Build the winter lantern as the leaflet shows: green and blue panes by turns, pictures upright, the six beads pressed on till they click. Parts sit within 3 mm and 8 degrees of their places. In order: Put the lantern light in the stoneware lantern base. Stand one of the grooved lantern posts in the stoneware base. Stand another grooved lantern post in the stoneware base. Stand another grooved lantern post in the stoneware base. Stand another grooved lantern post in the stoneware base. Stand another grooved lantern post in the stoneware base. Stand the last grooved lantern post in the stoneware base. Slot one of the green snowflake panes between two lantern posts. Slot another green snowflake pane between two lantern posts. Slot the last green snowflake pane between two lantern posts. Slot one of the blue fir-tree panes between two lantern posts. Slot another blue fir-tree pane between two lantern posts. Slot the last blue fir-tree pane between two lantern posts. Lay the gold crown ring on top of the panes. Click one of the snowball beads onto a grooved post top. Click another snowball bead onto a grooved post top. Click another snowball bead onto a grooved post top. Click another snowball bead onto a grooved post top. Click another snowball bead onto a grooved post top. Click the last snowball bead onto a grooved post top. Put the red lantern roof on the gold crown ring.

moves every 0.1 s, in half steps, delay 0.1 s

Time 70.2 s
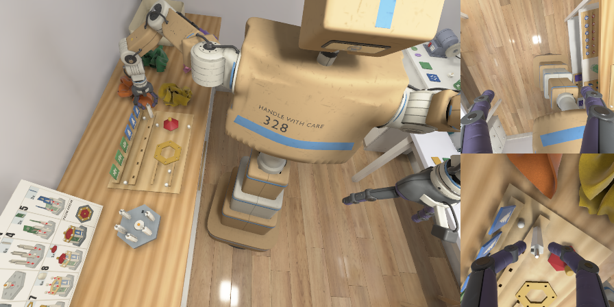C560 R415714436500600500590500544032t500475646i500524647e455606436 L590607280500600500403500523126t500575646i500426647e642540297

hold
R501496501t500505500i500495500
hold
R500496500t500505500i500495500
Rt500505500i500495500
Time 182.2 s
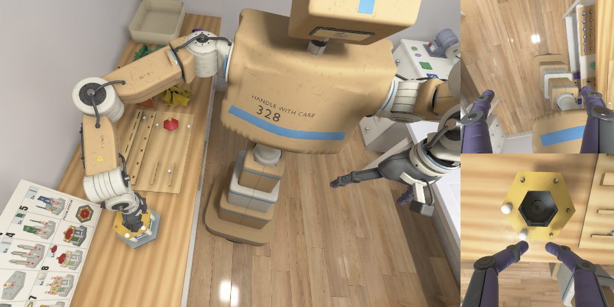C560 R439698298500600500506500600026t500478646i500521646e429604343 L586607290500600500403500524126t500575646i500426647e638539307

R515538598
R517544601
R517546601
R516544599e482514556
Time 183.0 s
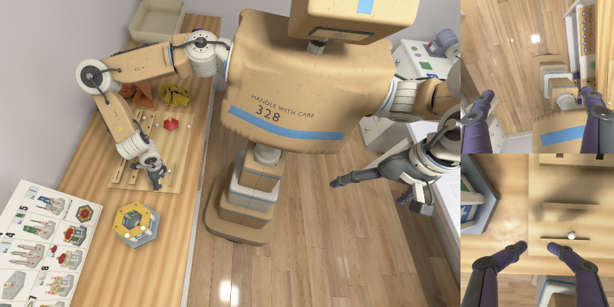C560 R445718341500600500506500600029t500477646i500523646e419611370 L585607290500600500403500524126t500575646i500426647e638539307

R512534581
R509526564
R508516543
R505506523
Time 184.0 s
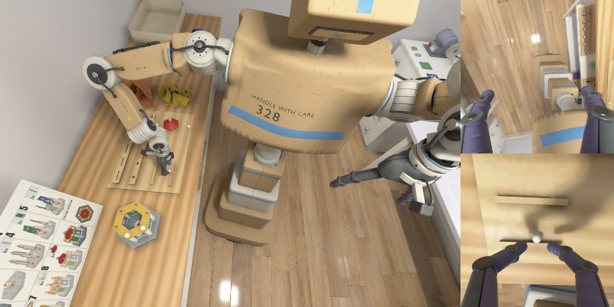C560 R448727359500600500506500600029t500477646i500523646e418614381 L585607290500600500403500524126t500575646i500426647e638540307

R500520500
R503530500
R501530501
R500520500
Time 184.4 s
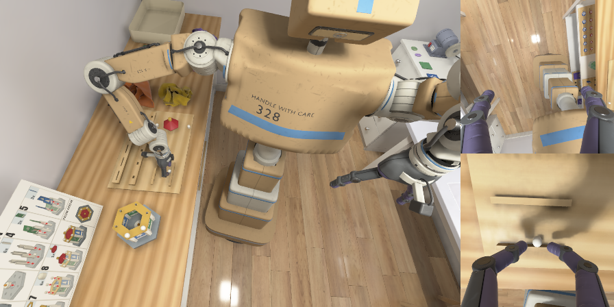C560 R448732358500600500506500600029t500477646i500523646e419617378 L585607290500600500403500524126t500575646i500426647e638540307

R501508501
hold
hold
Rt500505500i500496500
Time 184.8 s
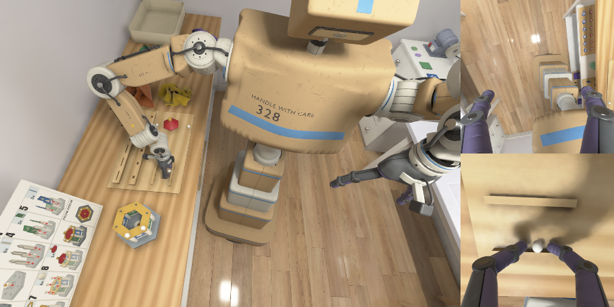C560 R447734358500600500506500600029t500477646i500523646e420618377 L585607290500600500403500524126t500575646i500426647e638540307

hold
Rt500505500i500496500
Rt500505500i500496500
Rt500505500i500496500
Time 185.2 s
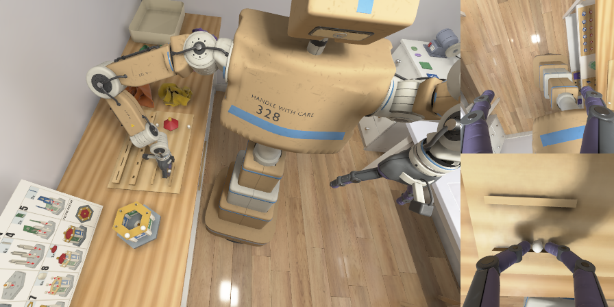C560 R447734358500600500506500600020t500482646i500519646e420618378 L585607290500600500403500524126t500575646i500426647e638539307

Rt500505500i500496500
Rt500505500i500496500
Rt500501499i500497499
Rt500506497i500490496
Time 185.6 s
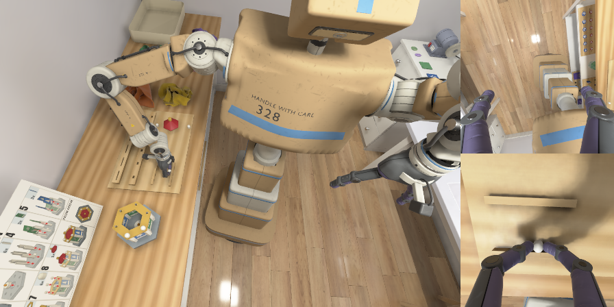C560 R447734358500600500506500600013t500487646i500516647e420618378 L585607290500600500403500524126t500575646i500426647e638539307

Rt500510495i500483493
R501494501t500512495i500482492
R503476500t500512495
R500454494
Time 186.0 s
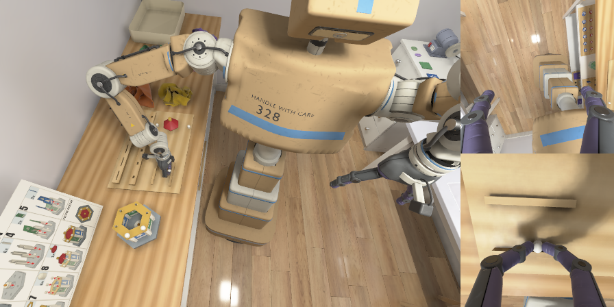C560 R447733358500600500506500600010t500487645i500514646e420618378 L585607290500600500403500524126t500575646i500426647e638540307

R490436479t500512495i500483493
R476426459
R462434436503500500500
R448448419
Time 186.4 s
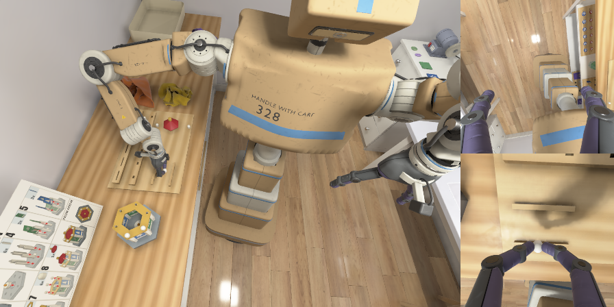C560 R442718350500600500506500600009t500488645i500514646e417610380 L585607290500600500403500524126t500575646i500426647e638539307

R437458410e502482453
R432466416
R430468417
R431468419
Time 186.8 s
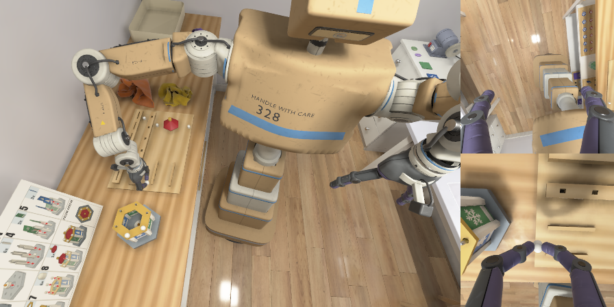C560 R427711330501600501506499600009t500488645i500514646e418607371 L585607290500600500403500524126t500575646i500426647e638539307

R437468413
R447468406
R463468399
R476472395
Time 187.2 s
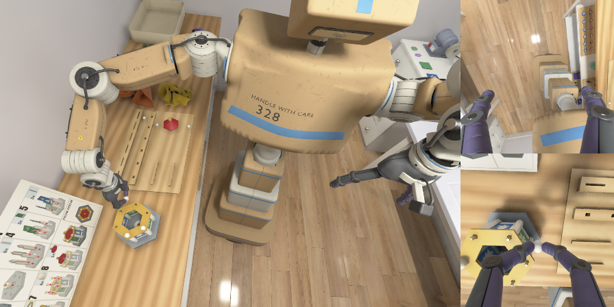C560 R414704309501600501506499600009t500488645i500514646e423606354 L585607290500600500403500524126t500575646i500426647e638539307

R491480405
R499488417
R503502443
R505512470
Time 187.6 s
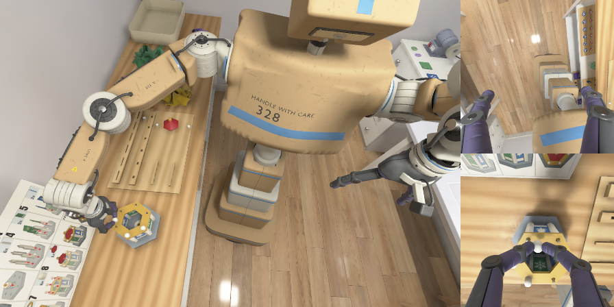C560 R413703291501600501506499600009t500488645i500514646e438609333 L585607290500600500403500524126t500575646i500426647e638539307

R503510492
hold
hold
hold
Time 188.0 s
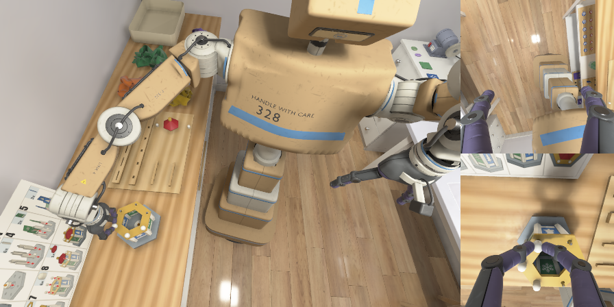C560 R413704290500600501506499600009t500488645i500514646e442612330 L585607290500600500403500524126t500575646i500426647e638539307

hold
hold
R506494506
R507494507
hold
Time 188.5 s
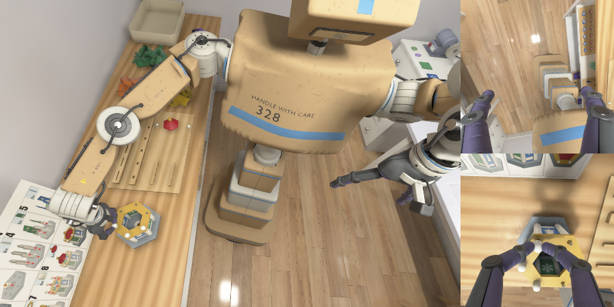C560 R413704290500600501506499600009t500488645i500514646e441612331 L585607290500600500403500524126t500575646i500426647e638539307

hold
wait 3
R504498504
R504500504
R506502506
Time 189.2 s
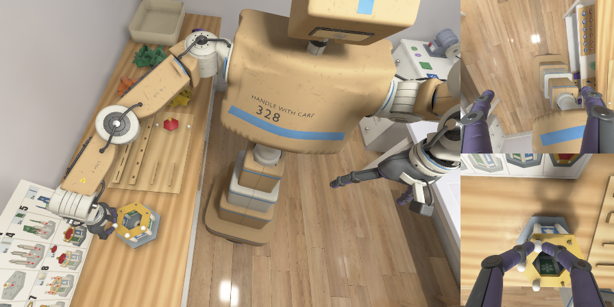C560 R413704290500600501506499600009t500488645i500514646e441611331 L585607290500600500403500524126t500575646i500426647e638539307

R506504506
R503504506
R504504504
R504502504
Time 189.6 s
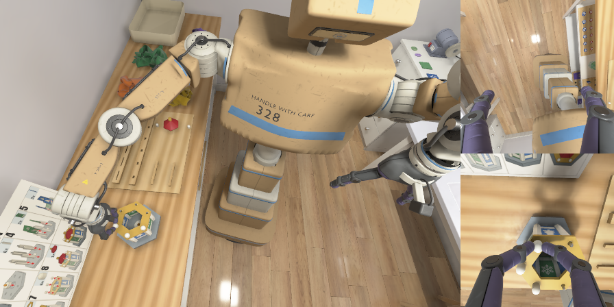C560 R413706290500600501506499600009t500488645i500514646e442613331 L585607290500600500403500524126t500575646i500426647e638539307

hold
hold
R506500506t500514494i500479491
R506502506t500520490i500472485
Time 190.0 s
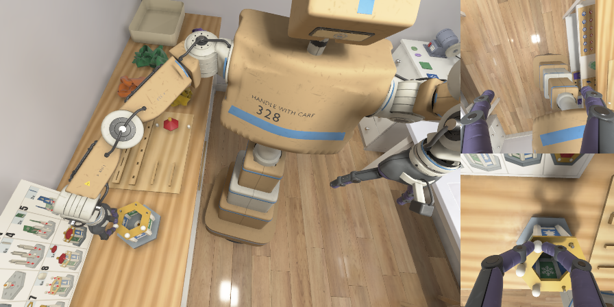C560 R413707290500600501506499600009t500488645i500514646e443614330 L585607290500600500403500524126t500575646i500426647e638539307

R506504506t500520489i500470484
R506506506
R506508506t500520490
R506510506
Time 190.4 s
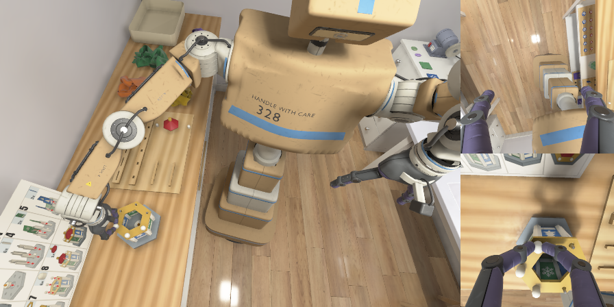C560 R413707290500600501506499600008t500489645i500514645e444615330 L586607290500600500403500524126t500575646i500426647e638539307

hold
hold
hold
hold
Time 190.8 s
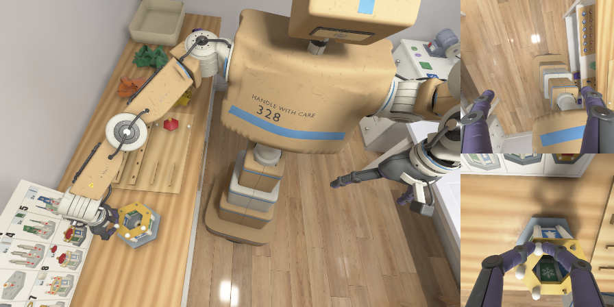C560 R413708290500600501506499600007t500490645i500514645e444615329 L586607290500600500403500524126t500575646i500426647e638539307

Rt500514493i500477489
R504502507t500505498i500492497
Rt500499500i500501500
Rt500497500i500503500
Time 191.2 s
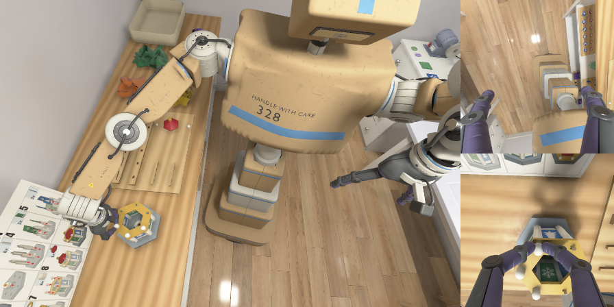C560 R413708290500600501506499600009t500488645i500514645e444615329 L586607290500600500403500524126t500575646i500426647e638539307

R506500506t500496500i500505501
R506494506t500491500i500509501
R506476509t500490501i500511503
R504458516t500494501i500509502
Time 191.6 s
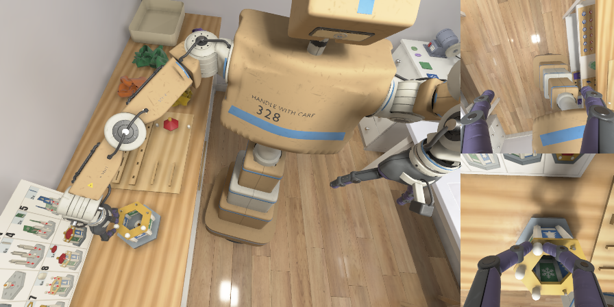C560 R413708290500600501506499600022t500481645i500519645e442613331 L585607290500600500403500524126t500575646i500426647e638539307

R507452538i500502501
R509456564i500498500
R509472589
R510494608e442486604
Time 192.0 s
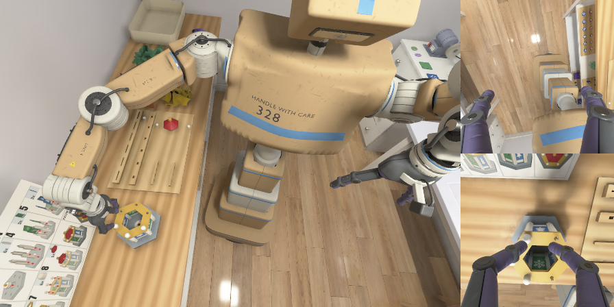C560 R414699299499600500506500600030t500477646i500523647e426605349 L585607290500600500403500524126t500575646i500426647e638539307

R512508617e454490607
R513518616e468496596
R512522617
R512524617
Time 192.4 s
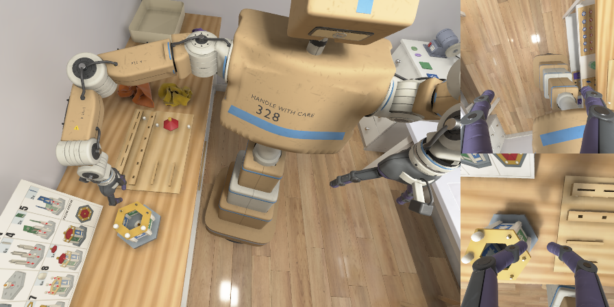C560 R416702324499600501506500600029t500477646i500522647e417604373 L585607290500600500403500524126t500575646i500426647e638540307

R510524613
R509524612
R510524613
R510524613
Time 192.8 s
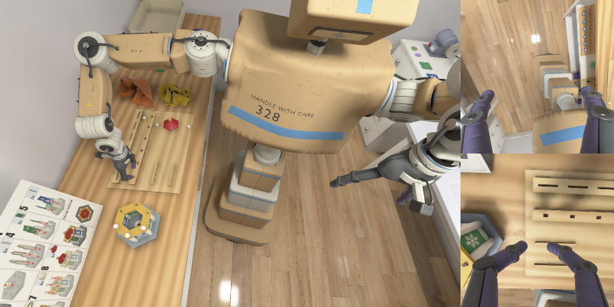C560 R417707346499600501506499600029t500477646i500522647e416603388 L585607290500600500403500524126t500575646i500426647e638540307

R510524613
R510522610
R510522613
R510524613
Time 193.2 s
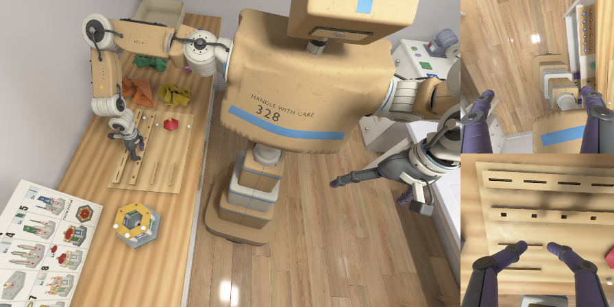C560 R419713371500600501506499600029t500477646i500522647e419599404 L585607290500600500403500524126t500575646i500426647e638540307

R512524615
R510524616
R509522612e500494494
R507522613e493506476
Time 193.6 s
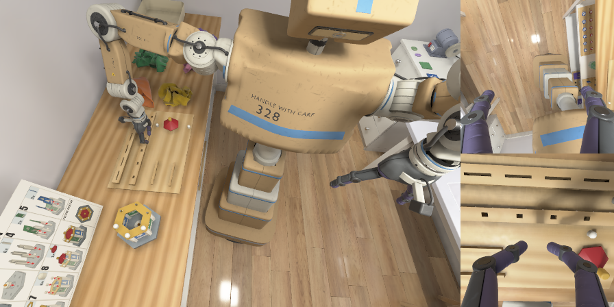C560 R421719396500600501506499600029t500477646i500522647e421595411 L585607290500600500403500524126t500575646i500426647e638540307

R507520605e490526473
R509518595e493540476
R508514568
R507508547
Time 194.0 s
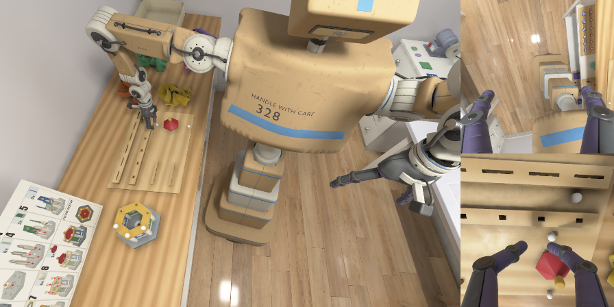C560 R423724419500600501506499600029t500477646i500522647e419599406 L585607290500600500403500524126t500575646i500426647e638539306

R505502523
R503498506499500501500
R501498501
hold
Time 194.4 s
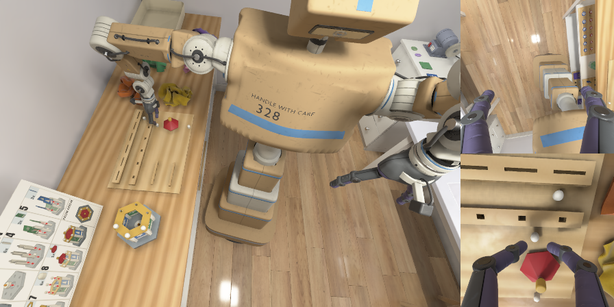C560 R423726425500600501506499600029t500477646i500522647e419604404 L585607290500600500403500524126t500575646i500426647e638539306

hold
hold
hold
R501498499
R500498497
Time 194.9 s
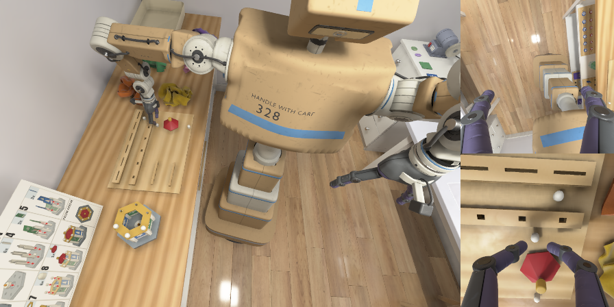C560 R423726425500600501506499600029t500477646i500522647e419604404 L585607290500600500403500524126t500575646i500426647e638539306

R499498499
hold
hold
R504514499
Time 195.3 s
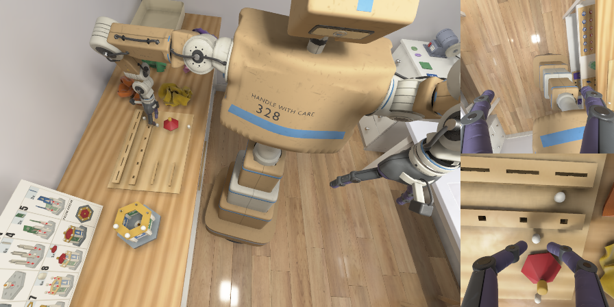C560 R423726425500600501506499600029t500477646i500522647e419604404 L585607290500600500403500524126t500575646i500426647e638539306

R506530497
R506534497
R504528501e506532497
R503514503
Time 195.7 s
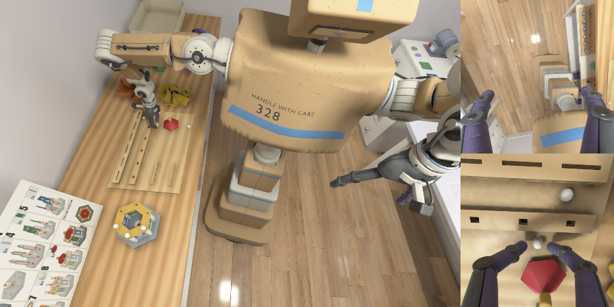C560 R423733424500600500506500600029t500477646i500522647e420611401 L585607290500600500403500524126t500575646i500426647e638539306

R503502503
hold
hold
Rt500505500i500495500
hold
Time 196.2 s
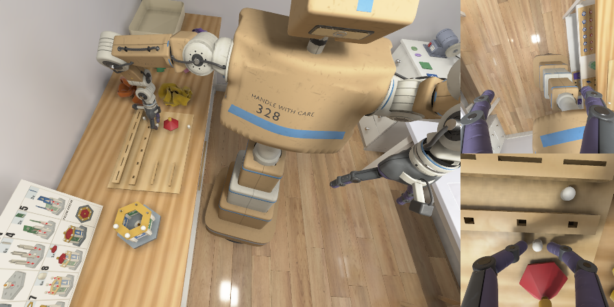C560 R423734424500600501506499600028t500477646i500522647e420613401 L585607290500600500403500524126t500575646i500426647e638539307

Rt500505500i500495500
Rt500505500i500495500
Rt500505500i500495500
Rt500505500i500495500
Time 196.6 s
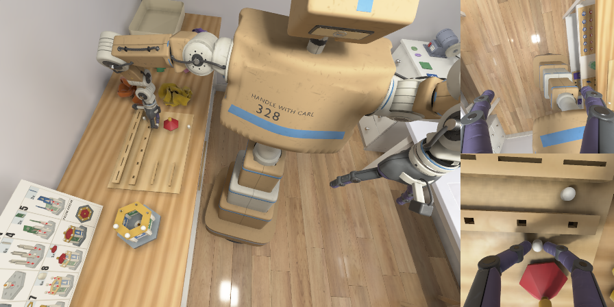C560 R423734424500600501506499600014t500485646i500515647e420613401 L585607290500600500403500524126t500575646i500426647e638539307

Rt500501500i500498500
Rt500505497i500491496
Rt500510496i500484493
Rt500513494i500480490
R503494500i500482492
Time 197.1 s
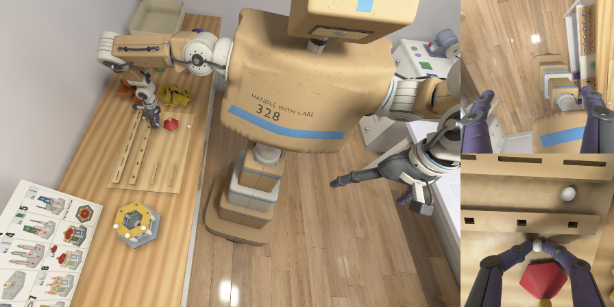C560 R423734424500600501506499600011t500486646i500513646e420613401 L585607290500600500403500524126t500575646i500426647e638539307

R503478497t500513494i500482492
R503460489
R507450459
R512448429
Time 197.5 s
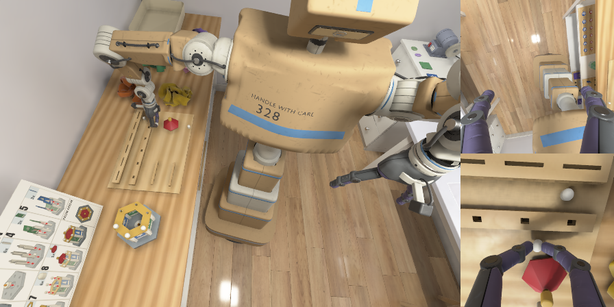C560 R423730423500600501506499600010t500486646i500513646e419607403 L585607290500600500403500524126t500575646i500426647e638539307

R515454407e500440508 Le499500499
R515464395e500460500
R517470391
R517474386
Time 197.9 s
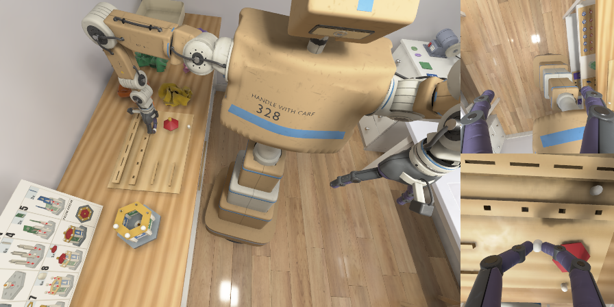C560 R426720400500600501506499600010t500486646i500513646e419593405 L585607290500600500403500524126t500575646i500426647e638539306

R517474388
R517474391
R517474388
R517476391
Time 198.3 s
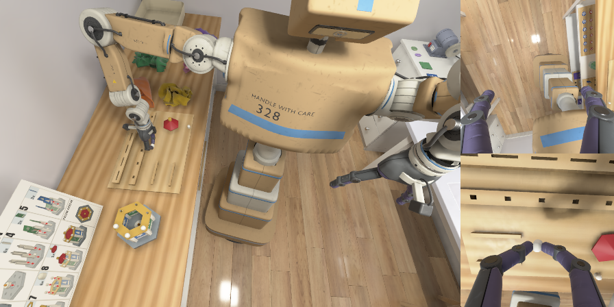C560 R429715378500600500506500600010t500486646i500513646e418595403 L585607290500600500403500524126t500575646i500426647e638539306

R518476393
R518476393
R517476388
R515476390e504544415
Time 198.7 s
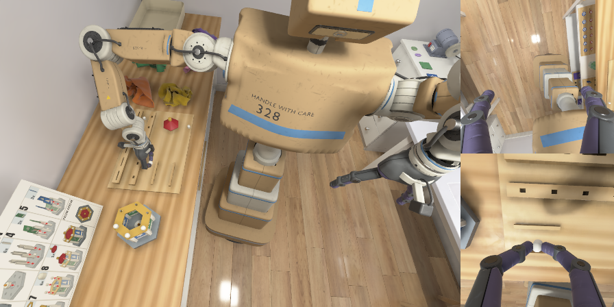C560 R432710354500600500506500600010t500486646i500513646e417605393 L585607290500600500403500524126t500575646i500426647e638539306

R517474391e509536407
R517474388e515528401
R519478391e522518397
R519478391e526496393
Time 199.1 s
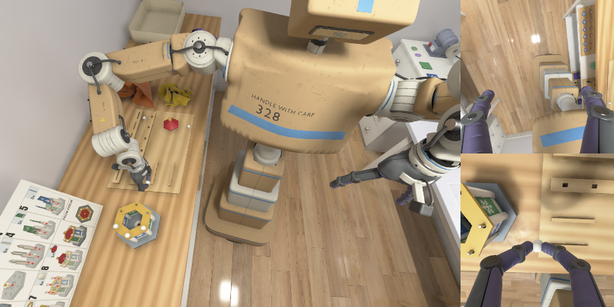C560 R435705326500600501506499600010t500486646i500513646e420613368 L585607290500600500403500524126t500575646i500426647e638539307

R516484403e531486400
R512490415e532484415
R509502446e526494444
R506510472
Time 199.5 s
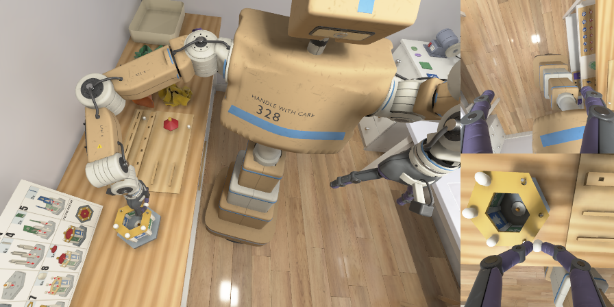C560 R438702305500600501506499600010t500486646i500513646e426611350 L585607290500600500403500524126t500575646i500426647e638539307

R503508492
Ri500483493
R503498503
hold
